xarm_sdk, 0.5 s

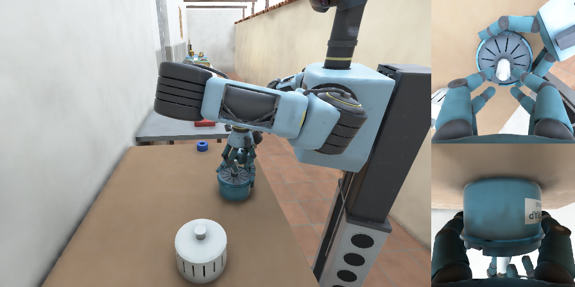R 303 26 58, 7 91 -40, -100 7 0, 111, tips 18 -65 131, 19 63 132, -19 65 131, -19 -67 129. L 290 48 128, 2 2 -100, -65 -76 -3, 27, tips 19 22 131, 19 -22 132, -19 -21 131, -19 21 131. Base. Camera 134 656 525, 33 -83 -45, -93 -37 -1
right.set_servo_cartesian([303.1, 26.5, 58.1, 179.9, 66.2, -94.3])
right.set_gripper_position(845)
right.move_thumb(18.5, -64.5, 131.1)
right.move_index(18.6, 62.7, 132.0)
right.move_middle(-18.6, 64.6, 130.7)
right.move_ring(-18.6, -67.0, 129.1)
left.set_servo_cartesian([290.4, 48.4, 127.8, -178.2, -0.1, -40.7])
left.set_gripper_position(207)
left.move_thumb(18.6, 21.5, 131.0)
left.move_index(18.6, -21.8, 131.6)
left.move_middle(-18.6, -21.0, 130.9)
left.move_ring(-18.6, 20.7, 131.0)
base.move(0.0, 0.0, 0.0)

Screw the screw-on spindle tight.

right.set_servo_cartesian([303.1, 26.5, 57.6, 180.5, 66.0, -93.8])
right.set_gripper_position(730)
right.move_thumb(18.4, -34.6, 136.1)
right.move_index(18.6, 20.6, 135.1)
right.move_middle(-18.6, 35.4, 135.9)
right.move_ring(-18.6, -40.4, 134.4)
left.set_servo_cartesian([288.8, 26.8, 127.9, -178.0, -0.2, 30.7])
left.move_thumb(18.6, 21.7, 130.7)
left.move_index(18.6, -21.9, 131.5)
left.move_middle(-18.6, -21.4, 131.1)
left.move_ring(-18.6, 21.0, 131.2)
base.move(0.0, 0.1, 0.0)
